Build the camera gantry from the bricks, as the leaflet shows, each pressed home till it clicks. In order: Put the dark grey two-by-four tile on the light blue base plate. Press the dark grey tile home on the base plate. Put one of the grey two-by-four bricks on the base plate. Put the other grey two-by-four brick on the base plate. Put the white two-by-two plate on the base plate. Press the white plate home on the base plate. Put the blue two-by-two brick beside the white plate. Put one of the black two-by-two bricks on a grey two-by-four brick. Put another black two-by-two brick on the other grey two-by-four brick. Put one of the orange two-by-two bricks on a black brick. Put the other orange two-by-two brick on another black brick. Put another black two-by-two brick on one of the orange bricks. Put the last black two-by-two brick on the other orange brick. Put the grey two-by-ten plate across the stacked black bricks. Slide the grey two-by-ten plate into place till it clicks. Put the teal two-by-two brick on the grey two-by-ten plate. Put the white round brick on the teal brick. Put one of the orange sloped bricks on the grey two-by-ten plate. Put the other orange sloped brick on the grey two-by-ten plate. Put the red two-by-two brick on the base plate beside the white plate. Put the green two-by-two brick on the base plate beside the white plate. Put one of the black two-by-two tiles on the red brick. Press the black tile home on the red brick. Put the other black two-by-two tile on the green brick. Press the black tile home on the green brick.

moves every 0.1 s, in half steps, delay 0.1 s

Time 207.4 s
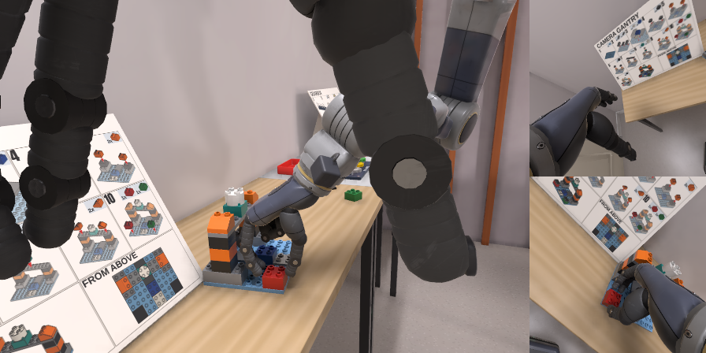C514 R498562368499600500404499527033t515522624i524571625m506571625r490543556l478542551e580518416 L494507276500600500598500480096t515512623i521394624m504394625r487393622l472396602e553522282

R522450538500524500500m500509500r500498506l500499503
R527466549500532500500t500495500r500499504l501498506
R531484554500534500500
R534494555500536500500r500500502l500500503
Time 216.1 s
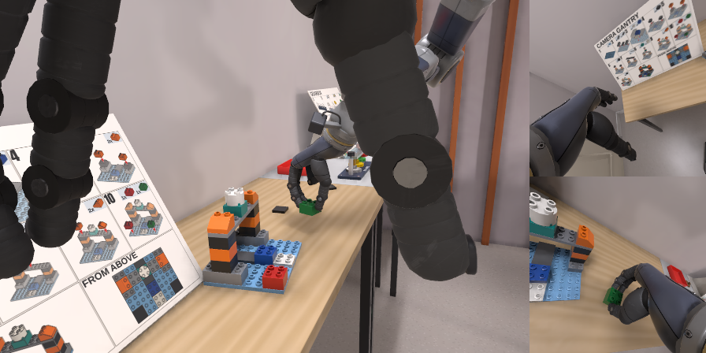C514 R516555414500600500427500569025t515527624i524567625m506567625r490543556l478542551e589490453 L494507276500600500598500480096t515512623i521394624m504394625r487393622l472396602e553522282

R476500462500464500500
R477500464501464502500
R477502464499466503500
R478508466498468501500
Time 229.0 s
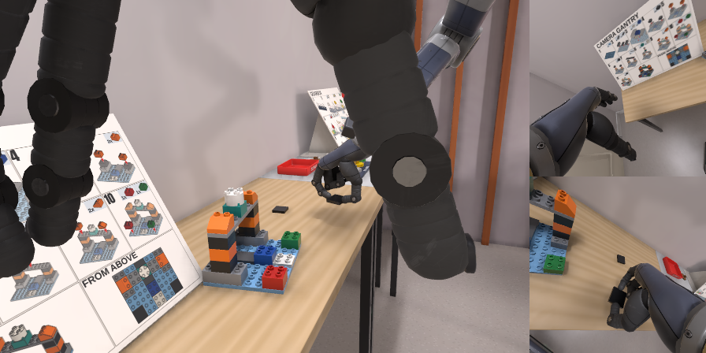C514 R529558417500600500426500567016t516524607i517566608m506544563r490543556l478541551e598483456 L494507276500600500598500480096t515512623i521394624m504394625r487393622l472396602e553522282

R450498413498476501500
R446498415498476501500
R444496416500476500500
R445496417500476500500
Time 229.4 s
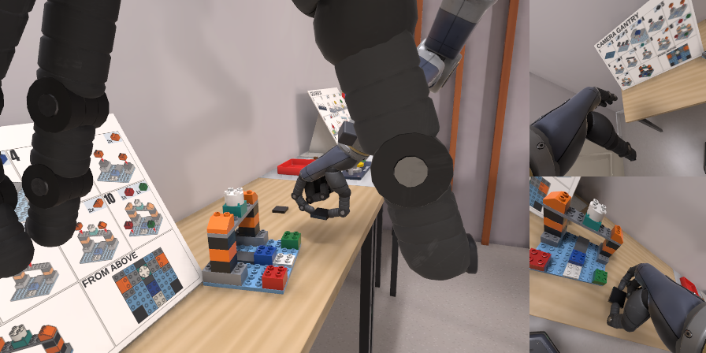C514 R517558398501600500415501553016t516524607i517566608m506544563r490543556l478541551e584496448 L494507276500600500598500480096t515512623i521394624m504394625r487393622l472396602e553522282

R445498417499476503500
R444498416499474503500
R445500417501476502500e437532452
R450506424500478500500e441524452
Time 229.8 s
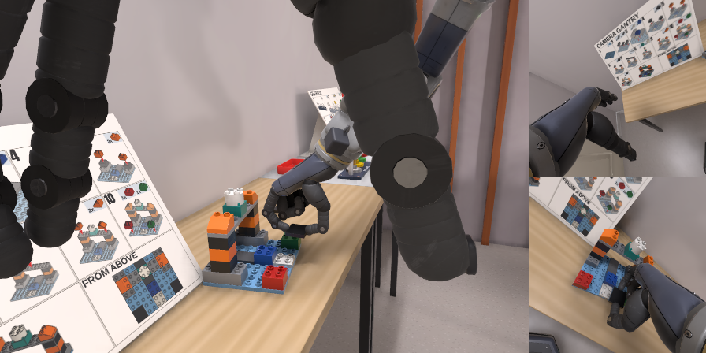C514 R506558382501600500407501538016t516524607i517566608m506544563r490543556l478541551e574503440 L494507276500600500598500480096t515512623i521394624m504394625r487393622l472396602e553522282

R457514434498480501500e454518457
R472520458499488503500
R486522480499494503500
R496516495
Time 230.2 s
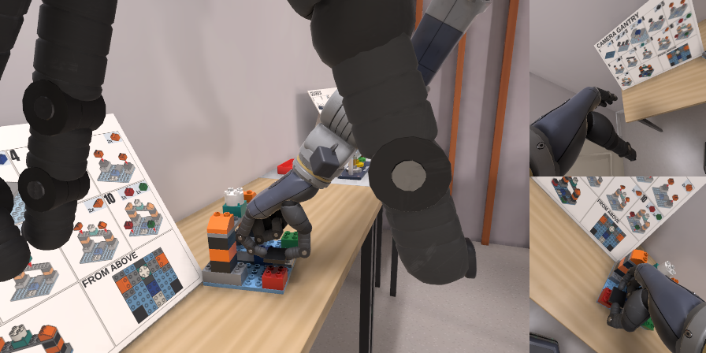C514 R498562369501600500403501526016t516524607i517566608m506544563r490543556l478541551e564508430 L494507276500600500598500480096t515512623i521394624m504394625r487393622l472396602e553522282

R500508500
hold
hold
hold
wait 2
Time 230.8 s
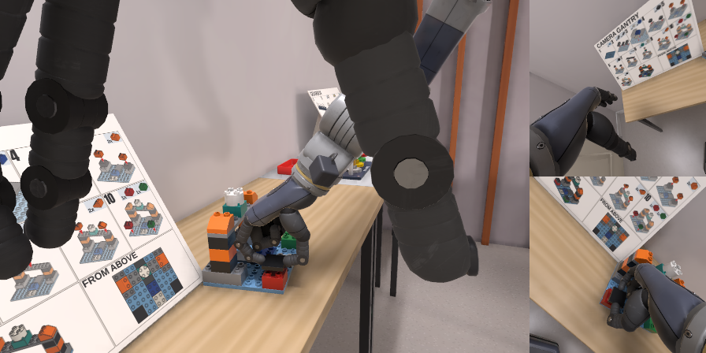C514 R497563369500600500403500526016t516524607i517566608m506544563r490543556l478541551e564508430 L494507276500600500598500480096t515512623i521394624m504394625r487393622l472396602e553522282

hold
hold
R503500503
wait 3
R501502497
R500506496500502500500
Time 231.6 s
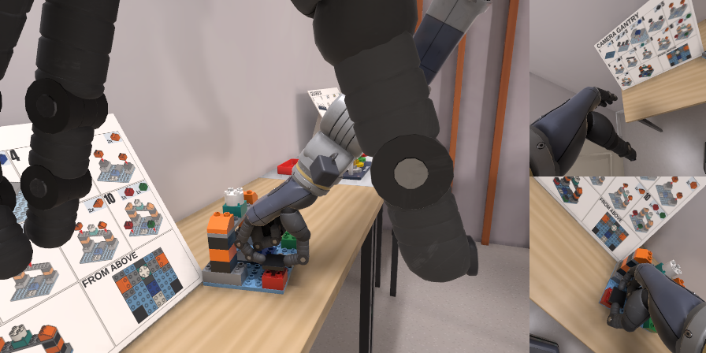C514 R497563369500600500403500526016t516524607i517566608m506544563r490543556l478541551e564508431 L494507276500600500598500480096t515512623i521394624m504394625r487393622l472396602e553522282

R498508496
R497506499501502502500
R501504497
R505502496
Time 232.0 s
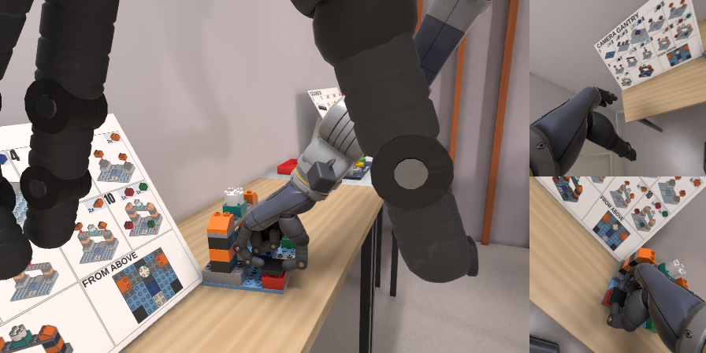C514 R497565369500600500404500527016t516524607i517566608m506544563r490543556l478541551e564508429 L494507276500600500598500480096t515512623i521394624m504394625r487393622l472396602e553522282

R507502497
R510500502
R507500506
R500500509
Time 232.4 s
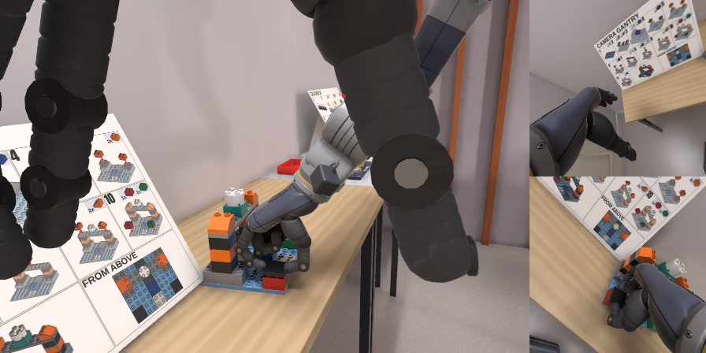C514 R498565369500600500404500527016t516524607i517566608m506544563r490543556l478541551e565509429 L494507276500600500598500480096t515512623i521394624m504394625r487393622l472396602e553522282

R495500504
R493500499
R498502496
R505502496
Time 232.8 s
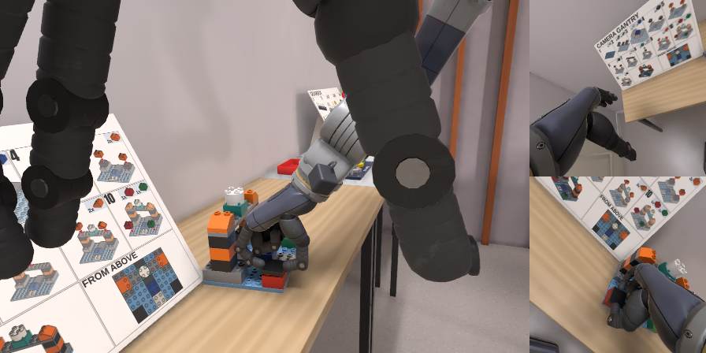C514 R497565369500600500404500527016t516524607i517566608m506544563r490543556l478541551e564509429 L494507276500600500598500480096t515512623i521394624m504394625r487393622l472396602e553522282

R505504498
hold
R504504500
hold
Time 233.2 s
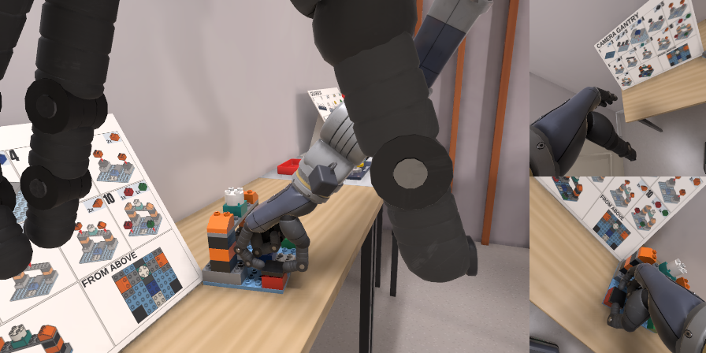C514 R497566369500600500404500527016t516524607i517566608m506544563r490543556l478541551e564509429 L494507276500600500598500480096t515512623i521394624m504394625r487393622l472396602e553522282

hold
R504500500t500501499i501496499
R504496500t500500501i500499500
R502494499t500498500i500502500
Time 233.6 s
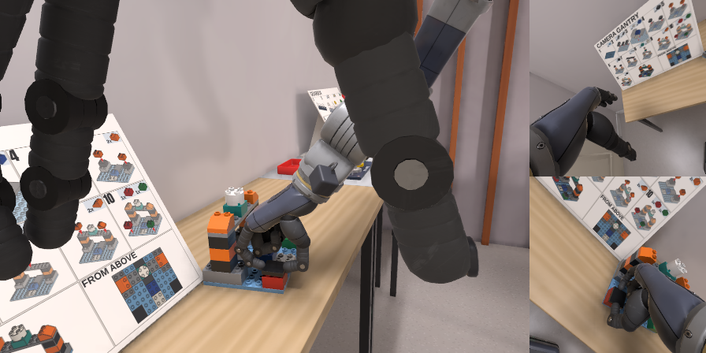C514 R497565369500600500404500527016t516524607i517566608m506544563r490543556l478541551e565509429 L494507276500600500598500480096t515512623i521394624m504394625r487393622l472396602e553522282

R502492499t500497500i500503500
R502488499t499496500i499504500
R503484501t500497500i499506500m500499504r500499502l501498502
R503486501m500499507r500498506l501498505
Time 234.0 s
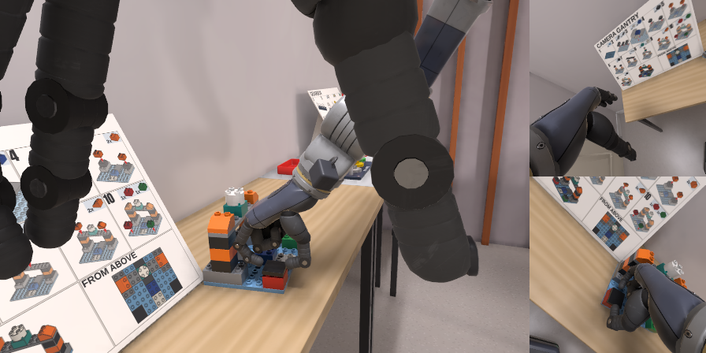C514 R497564369500600500404500527022t516520607i517570608m506544563r490543556l478541551e564509429 L494507276500600500598500480096t515512623i521394624m504394625r487393622l472396602e553522282

R501490502m500499507r500498504l501498505
R500494500m500500506r500497504l500499503
Rm500500504r500498504l500500502
Rl500500502
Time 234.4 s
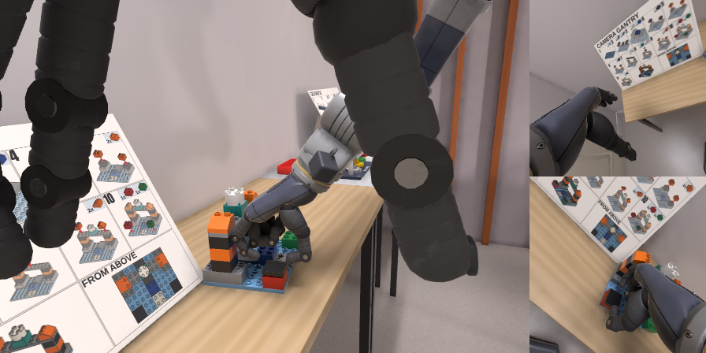C514 R497562369500600500404500527024t516519607i516574608m506543572r490540561l479539556e564508429 L494507276500600500598500480096t515512623i521394624m504394625r487393622l472396602e553522282

Rm500500502
Rt501505500i501495500r500501503l500500502
R504500505t501511500i501488500r500501502
R506502508t501512500i501488500
